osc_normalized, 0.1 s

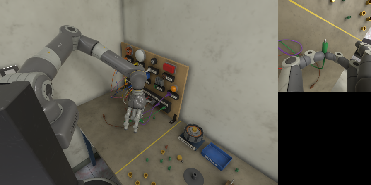R 278 -369 138, -24 2 -97, -84 49 22, 0, tips 0 -13 158, 30 95 176, 0 10 160, -30 94 176. Base. Camera -367 -329 798, 82 -6 -58, -7 -100 0

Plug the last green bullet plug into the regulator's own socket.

[0.020, -0.032, 0.038, 0.000, -0.039, 0.114, 1.00, 0.000, 0.000, 0.000, 0.000, 0.000, 0.000, 0.000, 0.000, 0.000, 0.000, 0.000, 0.000, 0.000, 0.000, 0.000]
